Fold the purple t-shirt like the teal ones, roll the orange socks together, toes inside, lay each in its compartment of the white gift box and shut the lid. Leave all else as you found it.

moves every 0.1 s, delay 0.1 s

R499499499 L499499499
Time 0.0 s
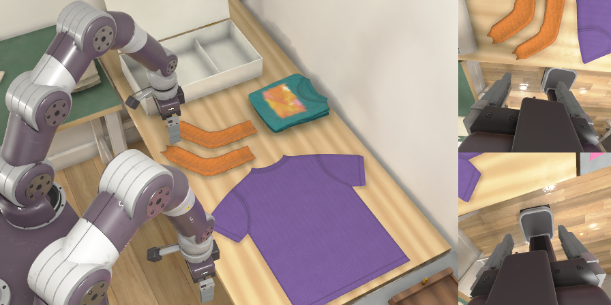C551 R481789393500600500537500407094e463668370 L459777497500600500536500407094e430668461

B502502500
R500499499 B508506498
B517513496
B526519494
B534525493
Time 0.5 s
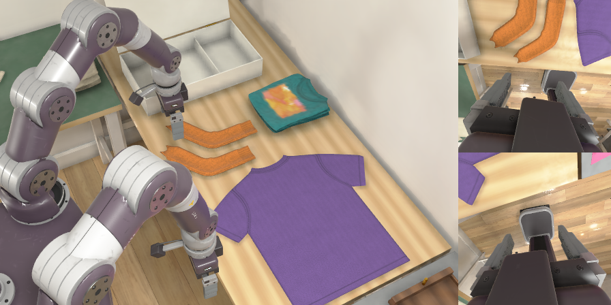C551 R484788397500600501536500407094e466668373 L462777500500600500535500406094e433668465

B541530492
B546534490
B550537489
B554540489
B555541489
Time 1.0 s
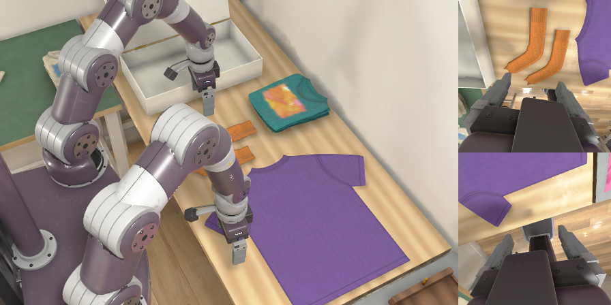C551 R501788419500600500533500406094e481668394 L483777523500600500532500405094e451668486

B556541488
B554540488
B551538489
B547535490
B542532491
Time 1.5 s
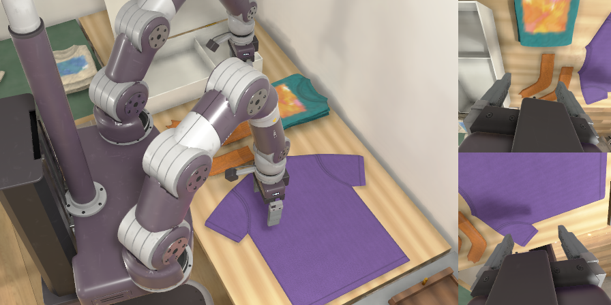C551 R523789444500600500529500404094e501668420 L509778550500600500528500404094e475668514

B536527492
B529521494
B520515496
B511508498
L498497497
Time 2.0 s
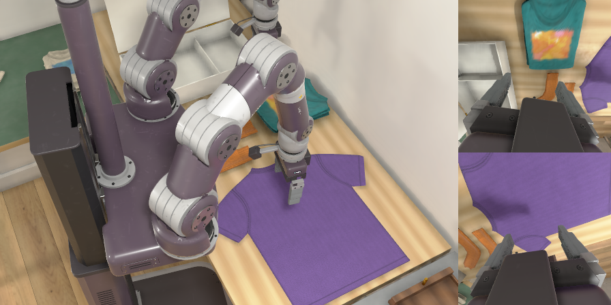C551 R535789458500600500527500404094e514668436 L524778564500600500526500403094e491667530

hold
hold
hold
hold
R503500499 L502500498
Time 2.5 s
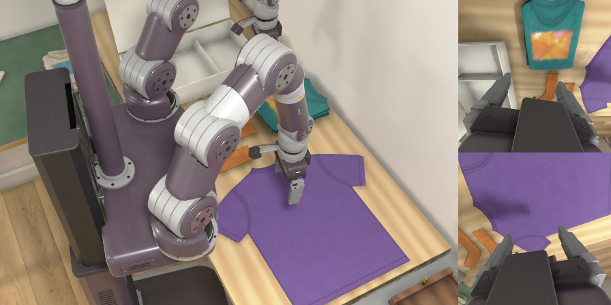C551 R535789458500600500527500404094e515668437 L524777563500600500526500403094e492668531

R505500496500499500497 L504500494
R509502494 L508502489501501499500
R515503493500498499496 L513504486501502498495
R520505491500498499500 L518506482500502498500
R524506490501497499496 L522507479500502498497
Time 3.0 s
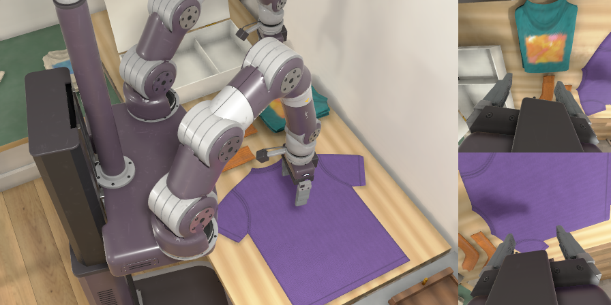C551 R542790456501600500529500404087e519670435 L530780558502600500524500403089e495669529

R527507489501497499500 L525509477501502497500
R530507488500497498495 L527509475501502496497
R533508487500496498500 L529510472501503496500
R535508487501496498496 L531511470500503497496
R536509486501496498500 L532513469500503497500
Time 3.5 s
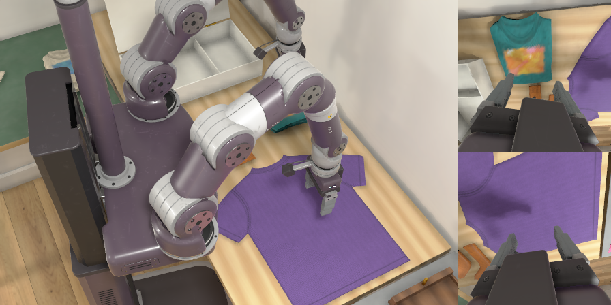C551 R556794450502600501535500406074e527675432 L543785546506600502520500402079e502672523

R537509486500496498495 L533513468500503496496
R537509486500497498500 L533513468501504496500
R536509486500497498495 L533513468501504496496
R534510486500497498500 L532513469500504496500
R533510487501497498497 L531513471500503497497
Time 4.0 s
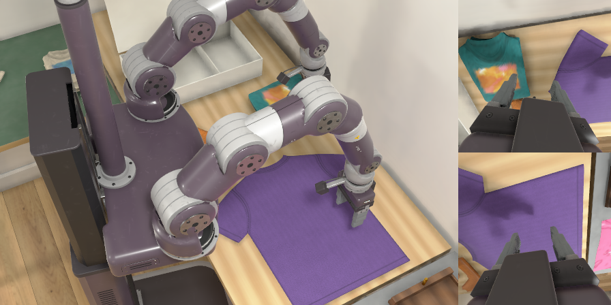C551 R576799443504600502541500409064e538683426 L561792530511599502514501401071e513679514

R531510488501497498500 L529513472500503497500
R529509489500498498497 L527513474500503497497
R524508490 L524512476500504498500
R520508492500499499500 L521511479500503499497
R517508493 L518512481499503499500
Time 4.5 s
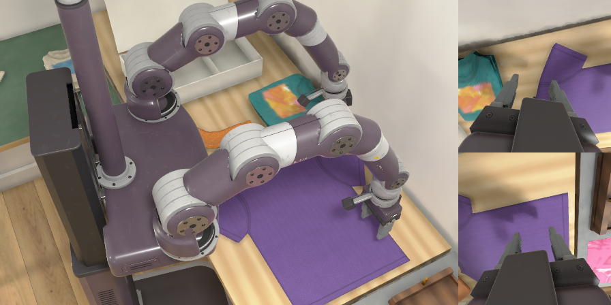C551 R591805438505600503544500410058e545693422 L575800516514599502508501400062e521689506

R515509493500500499496 L516512482499503499500
R515509493 L516513482500504499500
R514509493 L516513483500504499495
R514510494 L516515482500504499500
R513510494500500499496 L516514483500504499497
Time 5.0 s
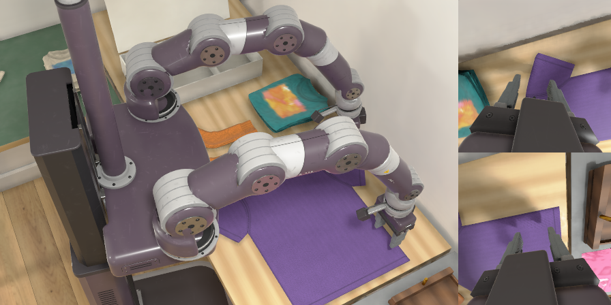C551 R600810434506600503544500410054e549702419 L584807507515599500502500400057e526700500

R512510493 L515514483500504499500
R512509494 L513513485500503499500
R510509495 L512513486500503499500
R509507495 L511512487500503500496
R507506496 L510510489500503500500
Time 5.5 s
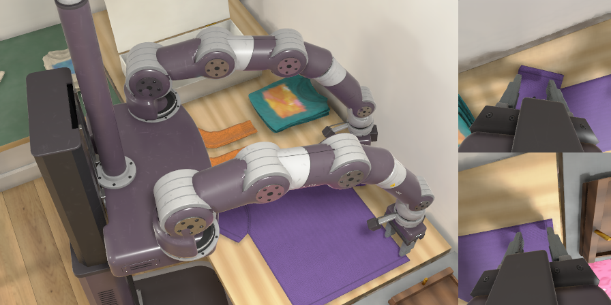C551 R607816431506600503544500410050e552713416 L593815497515599500495500400050e530714495

R506505497 L507508492499502499500
R504503498 L504505494499502499500
R502502499 L502503496
hold
hold
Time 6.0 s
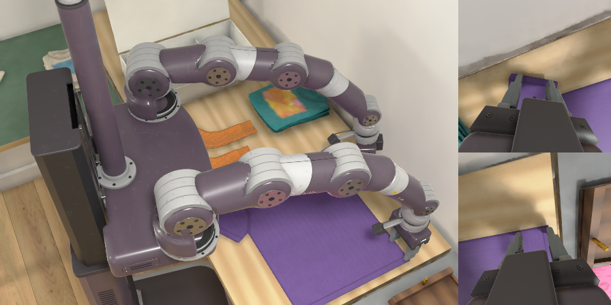C551 R610818430506600503544500410050e553717416 L595818494515599499492500400050e531720493

hold
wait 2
R498498500 L498498500
hold
R498498500 L498498500
hold
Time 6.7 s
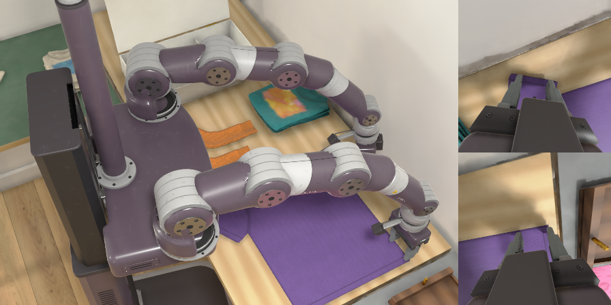C551 R609818430506600503544500410050e553717416 L595818494515599498492500400050e531719493

hold
R499501502 L500501500
R500503504 L501503500
R500505505 L501504500
R500505504 L501505500
R500504503 L500504500
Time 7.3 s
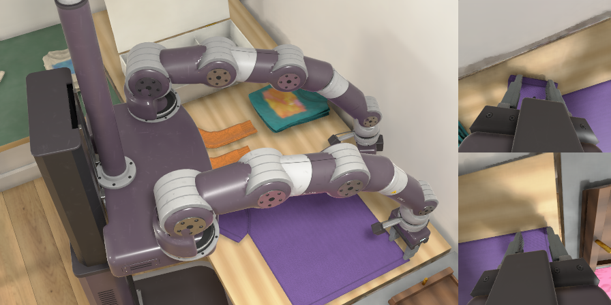C551 R610820431506600503544500410050e553720417 L596820494515599498492500400050e531723493

R499503501 L499504500
R499502500 L499502500
R498502499 L499502500
R499501500
R499501500 L498501500
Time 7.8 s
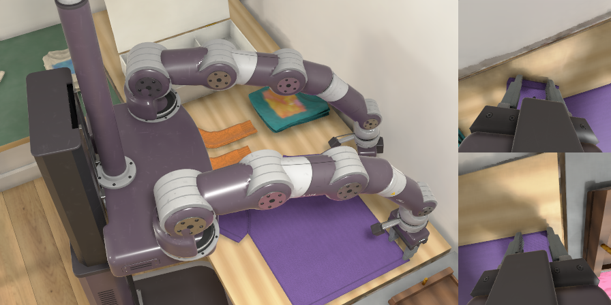C551 R610822432506600503544500410050e553721417 L596822494515599498492500400050e531725493

hold
hold
hold
R498500500
R498501500 L499500500
R498501500 L499501500
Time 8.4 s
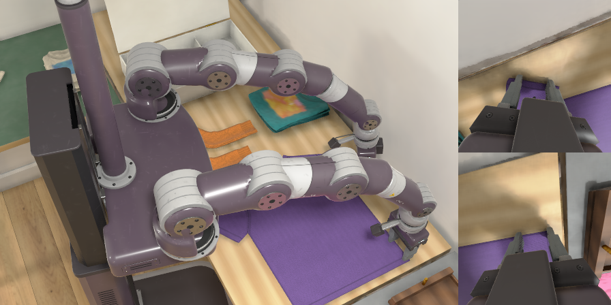C551 R610823432506600503544500410050e553722417 L596822494515599498492500400050e531725493

R499501500
L498501500
hold
hold
R498501500500500500495 L499501500500500500495
R498501501500500500490 L499501500500500500490
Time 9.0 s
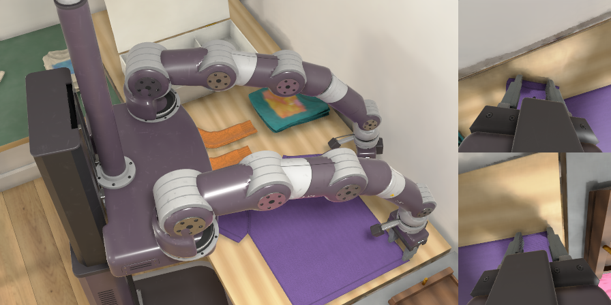C551 R610823432506600503544500410050e553723417 L596822494515599499492500400050e531726493

hold
R498501501500500500494 L498501500500500500494
R498501502
R498501502500500500495 L498501500500500500495
hold
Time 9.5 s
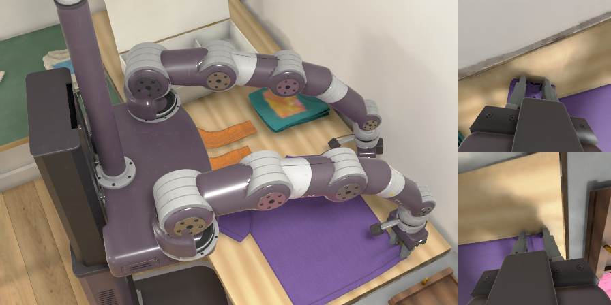C551 R610823432506600503544500410034e553723417 L596822494515599499492500400034e531726493

R498501501500499500495 L499501500500500500495
hold
R498501502501500500495 L498501500500500500494
hold
R497501501500500500494 L498501500500500500495
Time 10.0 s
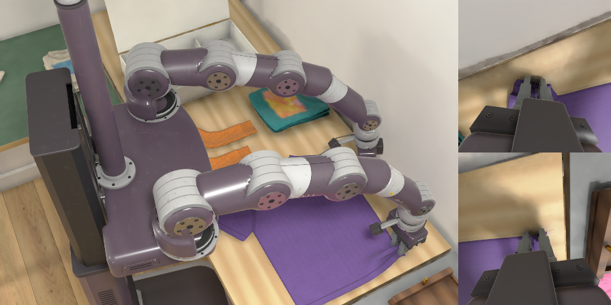C551 R609823433506600503545500411019e553723417 L596822494515599499492500400019e531726493

R497501501
R497501502500500500493 L499501501500500500493
R497501503500500500493 L499501501500500500493
R497501503
hold
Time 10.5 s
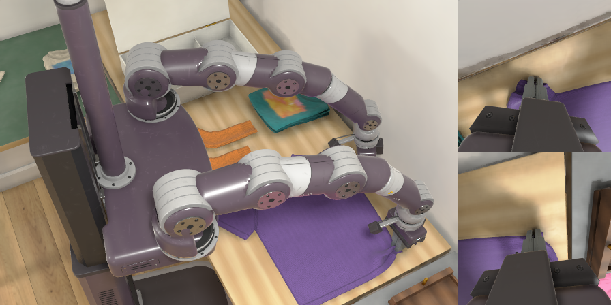C551 R609823434506600503545500410005e553722418 L596822494515599499492500400005e531726493

hold
hold
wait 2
R498499501501500499500 L498498500500499499500
R498497501501500498500 L498494500500498498500
R498495500501500498500 L498490500500497498500
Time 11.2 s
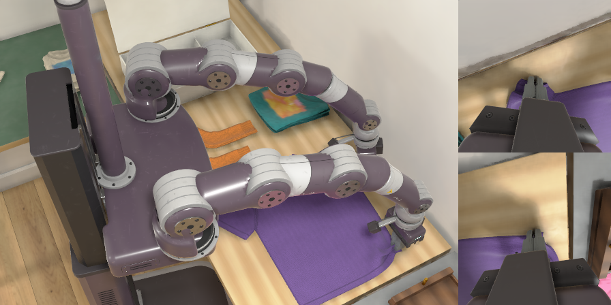C551 R609823434507600503545500410004e553722418 L596822494516599499493500400005e531725493

R498494499502500497500 L497488500500496498500
R498493499502500497500 L496487499500496497500
R497492499502500497500 L496487498500496497500
R497492499501500497500 L495486498500495497500
R497492499501500496500 L493486498500495497500
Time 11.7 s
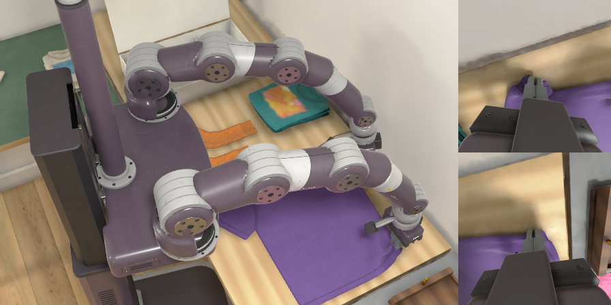C551 R608820434512599506545500410004e552715417 L595816494521598500500500400005e530715492

R496492499502500496500 L492486497500495497500
R495492498502500496500 L491485496500495497500
R494492497502501496500 L489485496500494497500
R494492496502501496500 L488485495500494497500
R493492496502500496500 L487486494501494497500
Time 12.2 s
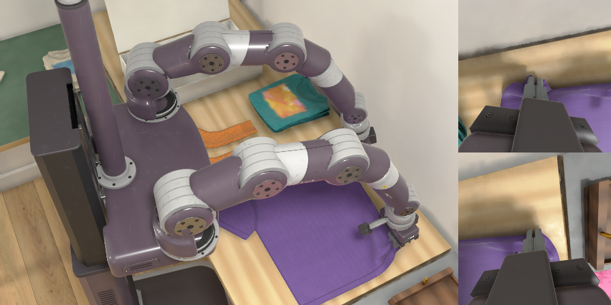C551 R606816433520597510544500410004e550706416 L590808492527596503512499401005e527701490

R492493496502500496500 L485487493501494497500
R492493497503500496500 L484488493501494497500
R492493496503500496500 L483488493501494497500
R491493495502500496500 L481489492501493497500
R490494494502500495500 L479490491500493496500
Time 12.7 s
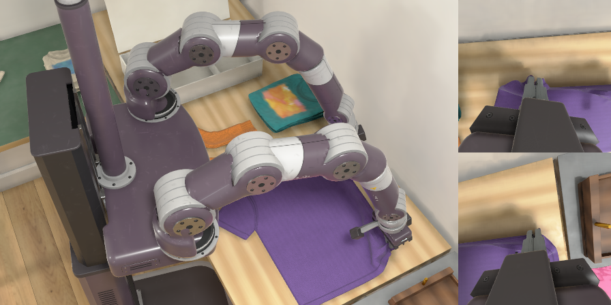C551 R602813431527595514544500410004e548701414 L583803489532594508522500402005e523693487

R490495494502500495500 L479492490501493496500
R489495494502500495500 L478493490501493497500
R488496494502500495500 L476495490501493497500
R488497493502500495500 L476498490501493497500
R488499493502500496500 L476499491502493496500
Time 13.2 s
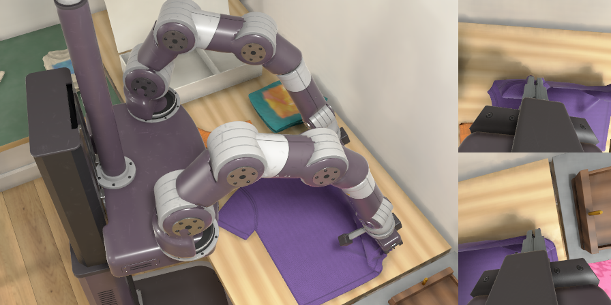C551 R598811427536592517544500410004e539700410 L572799483538592514534500406005e511690482

R488499494503501496500e487506495 L476500491502493496500e477504491
R488500494503501495500e496499497 L477502491502493497500e480504491
R488500494502500495500e501497498 L478503491501493497500e481506492
R488501494502500495500 L478505491501493497500
R491500494502500494500 L480504492502494497500
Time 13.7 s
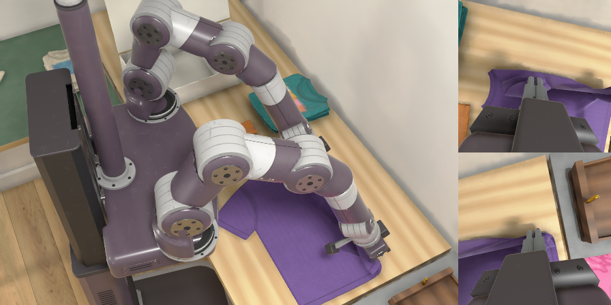C551 R592811424543588521543500410004e532701407 L561800478542588521546500411005e498693477

R493500496 L487503495502496498500
hold
hold
hold
hold
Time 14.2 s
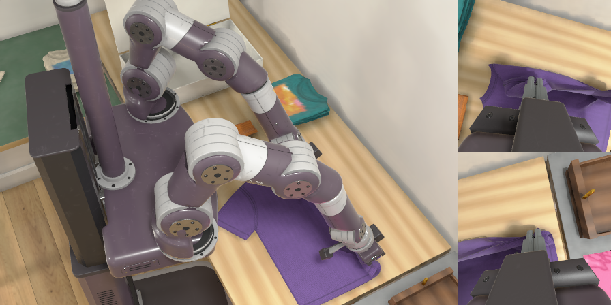C551 R590811423547586522543500410004e527703405 L557801476543587525550500413005e494695475

hold
hold
hold
hold
R500499501 L500499501
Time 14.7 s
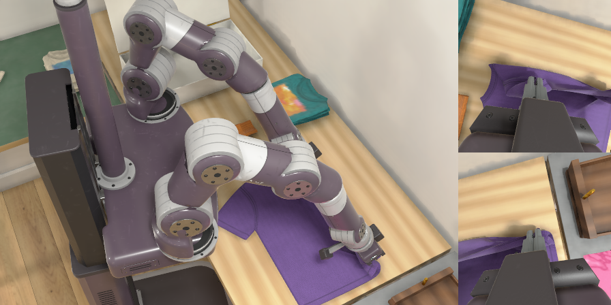C551 R590811423547586522543500410004e527703405 L557801476543587525550500413005e494695475

R501498501500500499500 L501498501
R502497501501500498500 L503496503501500499500e503499500
R503497502501500498500 L506495504501500498500e504498500
R503497503501500497500 L508494505501500497500e505497501
R504496503501500497500 L509493506502500496500e504498501
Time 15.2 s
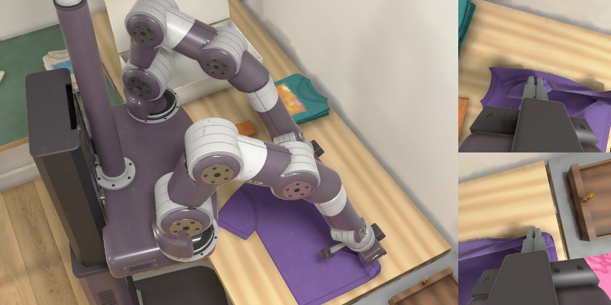C551 R591810424549584523543500410004e527703405 L559800477545586526550500413005e495694475

R505495503501501496500 L510492507502500496500e504498501
R506494503502501496500 L512491507502500496500
R506494504502500496500 L511492507503500496500
R507494504502500496500 L512491507503500495500
R506495504502500496500e502501501 L512491507502500495500
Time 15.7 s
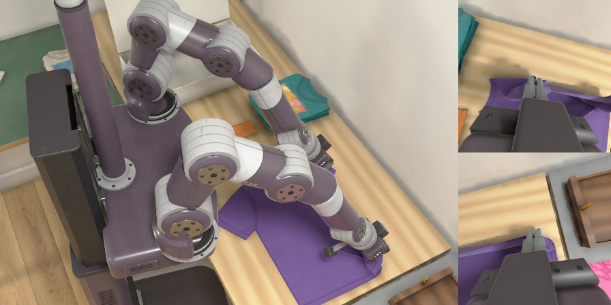C551 R595808425554580525542500409004e524705404 L565796481550581529550500413005e496693476

R506495504502500496500e503500501 L512491507502500496500
R506495503501500497500 L511492507503500496500
R505496503501500497500 L510493506503500496500
R504495503501500497500 L508493505502500497500
R502497502501500497500 L506494505501500497500
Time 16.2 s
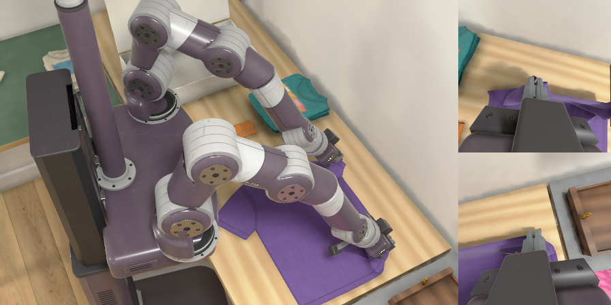C551 R598806427559576528542500409004e524706405 L572792484556576532550501413005e496695477

R502497501e502500501 L505495503
R501498501 L503497502
L501498501501500499500
L499499501
hold
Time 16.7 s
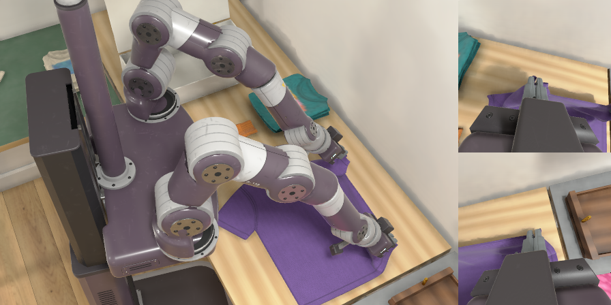C551 R600806428560575528543500409004e524706405 L574791485558574533550500413005e497695477

hold
hold
hold
R499499500501500499500 L500499500
R499499500501500498500 L502498500501500499500
R499499499501500497500e500502499 L503497500501500497500
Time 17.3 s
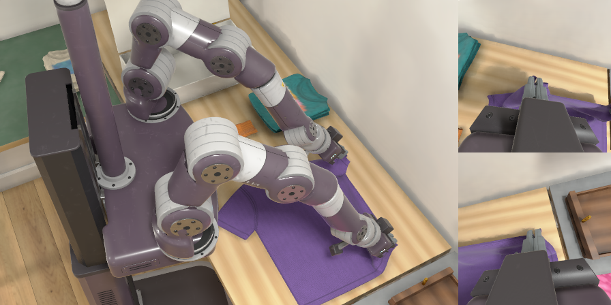C551 R599806428561574529542500409004e524706405 L574790485558574534550500413005e497695477

R499499499501500496500e502500498 L505497500502500496500
R499499499502499495500 L506496500503500495500
R499498499503499494500 L507495500503500495500e503504497
R499498499503499494500 L507495500503500494500e505502497
R499499499503499495500e502504497 L505496500503500494500
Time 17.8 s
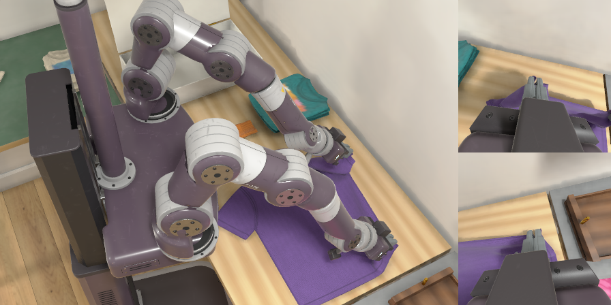C551 R599805427567567532544500410004e523708403 L578789485564567537550500413005e497698476

R499499499502498495500 L504497499503500495500
R498498499502498495500e504503497 L503497499502500496500
R497499499502499496500 L500498498502500496500e501503496
R497499499502499496500 L497497497502500496500
R496499498502499496500 L493498496502500496500
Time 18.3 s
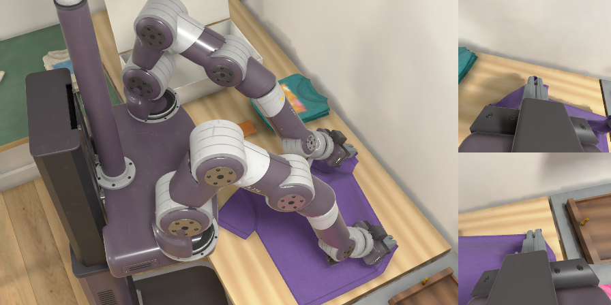C551 R599805426571561536546500411004e525709402 L580788484569561540550500413005e497700475

R496499498502499496500 L490498495502500496500
R495498498502499496500 L487498494502500497500
R493499498502499496500 L485499493502500497500
R493499497502499496500 L484499493502500497500
R493499497502499497500 L483499493
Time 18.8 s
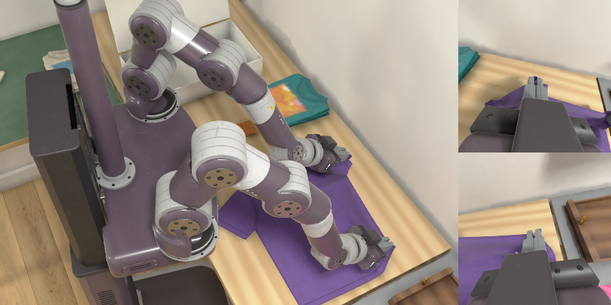C551 R597805425574554540547500412004e524711400 L574787481573555541549500413005e494700473

R493499498501499498500 L483499493501499498500
R493499498501499498500 L483499493501499498500
R494499497501498498500e498502498 L484499493501500498500e511487486
R494499497 L485500494
R495500498 L487500494
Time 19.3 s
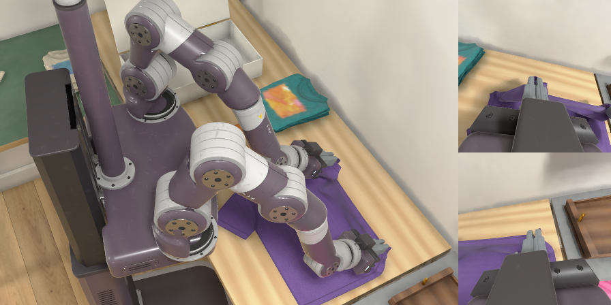C551 R594805423575551543550500413004e522713398 L565787477574552542550500413005e492698469

R495499498500499499500 L487500495
R493500498500498500500 L486502495500500501500
R493501498500498500500 L486505495
R495501498 L487506495499500501500
R495502498500498500500 L487507495499501502500e501499493
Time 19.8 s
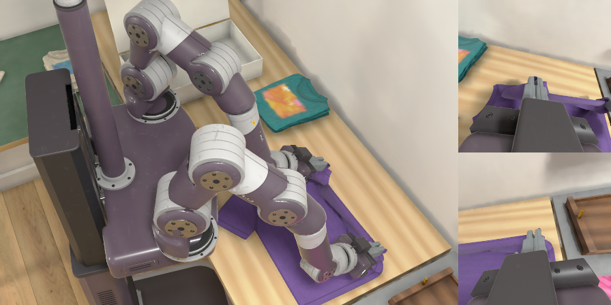C551 R591806422574550545552500414004e522713396 L559789474574552542550500413005e490696465

R495502497 L487507495e502499492
R495502497500499500500 L487508495499500502500
R495501499 L491505497
hold
hold
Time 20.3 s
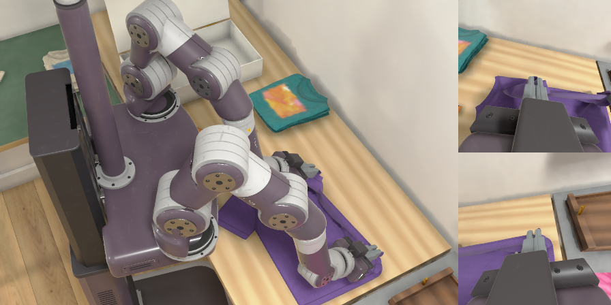C551 R589807421573550546553500415004e523713395 L554792471573555541549500413005e490697462

hold
hold
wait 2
R499499500 L498501500
R499500500 L497503500
R498501499499500501500 L496505500499500501500
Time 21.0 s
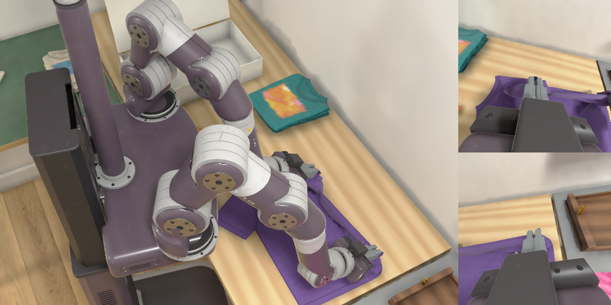C551 R589807421573550546553500415004e523713395 L554793471573555541549500413005e490697462

R497501499498499502500 L496506499499501502500
R497501499498499502500 L495508499499500502500
R497501499499500502500 L494509499498500502500
R497501499499500502500 L494510499498500502500
R497501499498500502500 L494510499499500502500
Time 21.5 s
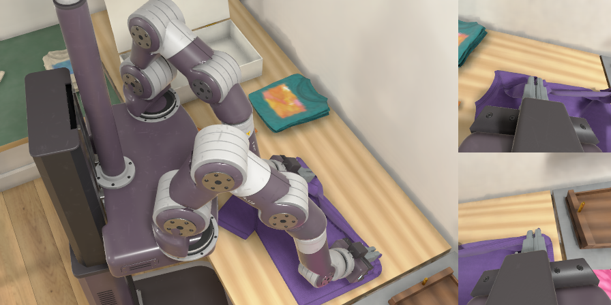C551 R588808420571554545554500416004e523713395 L552797471571558539549500413005e490699462

R498501499499500502500 L494509499499500502500
R498500499499500501511 L495507499499501502500
L496505500499501502500
R499499500500500500508 L497503500499500501500
R499499501
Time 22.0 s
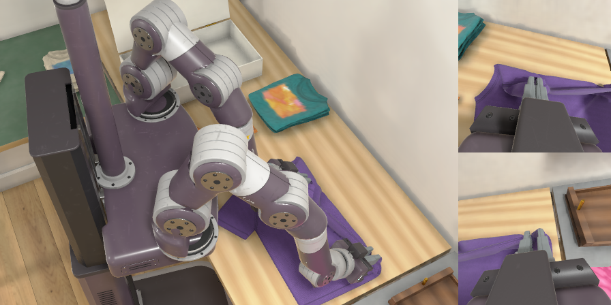C551 R588809419570556545554500416024e523712394 L550802470569562538548501412005e491701461

R499499501500500500509
hold
R499499500500500500507
hold
R499498500
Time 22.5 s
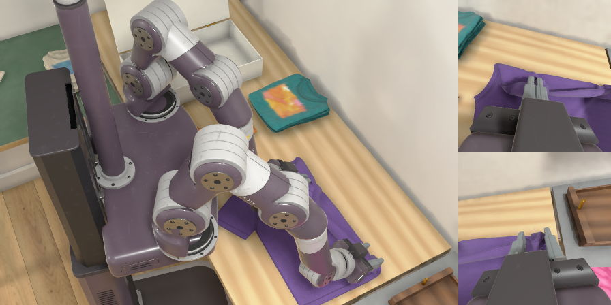C551 R588809419570556545554500416040e523712395 L550802470569562538548500412005e491701461

R497496500499500501500
R495494499499500502503
R492491497498501503500 L498499501
R490489495497502504500
R488487494496502505500
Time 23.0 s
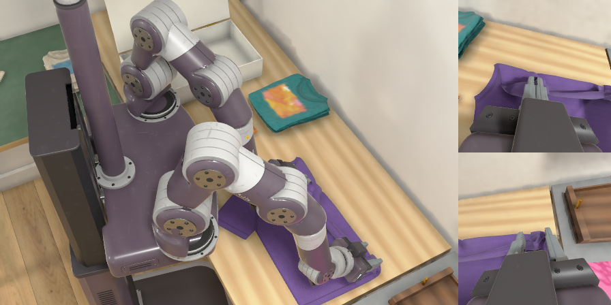C551 R585806418568560542553500415043e521707395 L549802470569562538548500412005e491701461

R488486493496502506500
R489486494497502506500
R490487494497501505503
R491491496498501504500
R494494498
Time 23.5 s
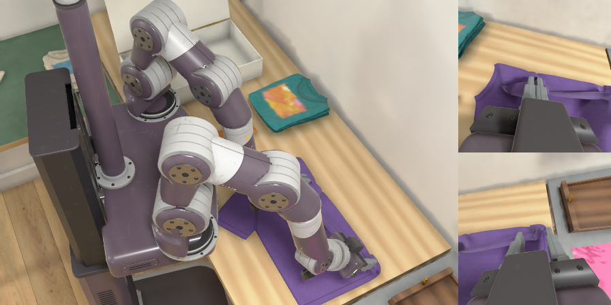C551 R580800414563568537550500414046e518697395 L549802470569562538548500412005e491701461

R497496499499500501500
hold
hold
R499499501
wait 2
R500499500499499501500
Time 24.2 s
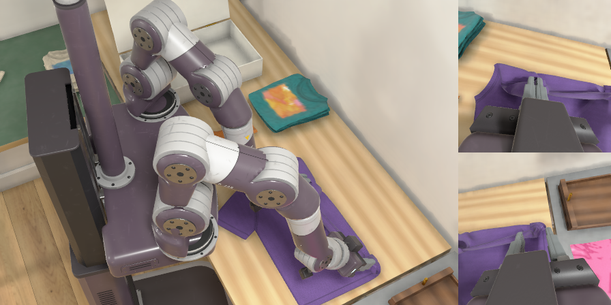C551 R579799414562570536550500413046e517695395 L549802470569562538548500412005e491701461

R500498500498498503500
R501498500497496505500e511491499 Le499500500
R501498500496494507500
R502498500495492509500
R502497500493490510500
